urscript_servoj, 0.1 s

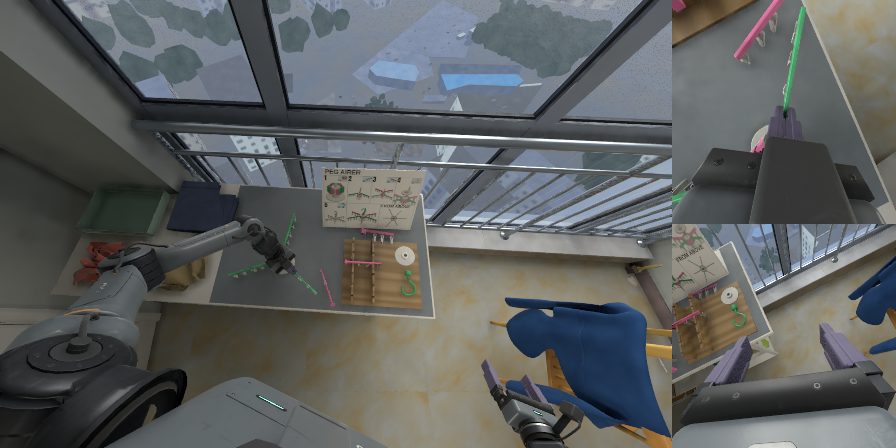R joints -44 6 50 127 -61 -24 -142, 257 -447 308, 68 4 -73, 3 -100 -3, 94. L joints 18 47 -54 81 -60 -13 -11, 314 252 102, -13 -38 -92, -94 33 0, 5. Torso joints 658. Base. Head 22 67. Camera 214 22 1007, 36 15 -92, 37 -93 0
servoj([-0.7681, 0.1130, 0.8737, 2.2145, -1.0565, -0.4159, -2.4762]) # right
rq_move(0) # right
servoj([0.3089, 0.8117, -0.9351, 1.4182, -1.0385, -0.2264, -0.1864]) # left
rq_move(242) # left
set_torso([0.658])
set_base([0.000, 0.000, 0.0000])
set_head([0.3840, 1.1706])

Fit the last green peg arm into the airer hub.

servoj([0.3099, 0.7989, -0.9414, 1.3901, -1.0274, -0.2220, -0.2049]) # left
rq_move(255) # left
